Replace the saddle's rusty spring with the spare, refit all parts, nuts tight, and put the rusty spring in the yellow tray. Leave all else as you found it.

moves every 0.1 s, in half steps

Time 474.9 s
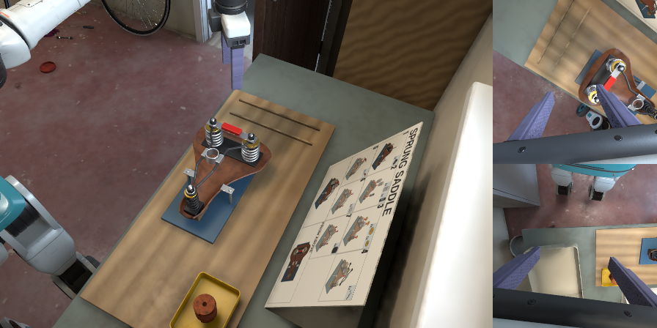C554 R405623286500600500561500579128e348566237 L496657422500600500525500403080e426609444

L502498499
hold
hold
hold
hold
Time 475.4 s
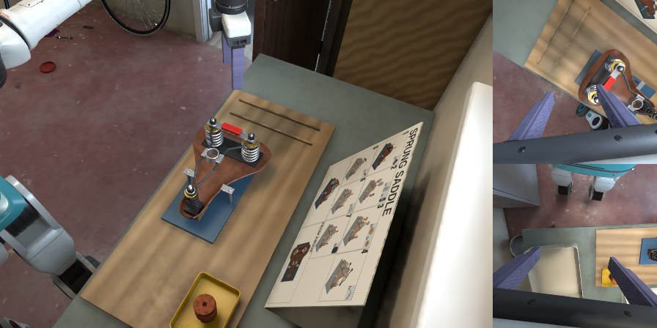C554 R405623286500600500561500579128e348566237 L496657422500600500525500403080e427609444

hold
hold
hold
hold
hold
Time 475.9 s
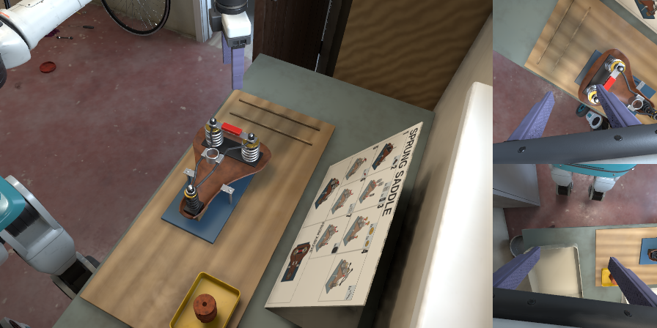C554 R405623286500600500561500579128e348566237 L496657422500600500525500403080e427609444

done
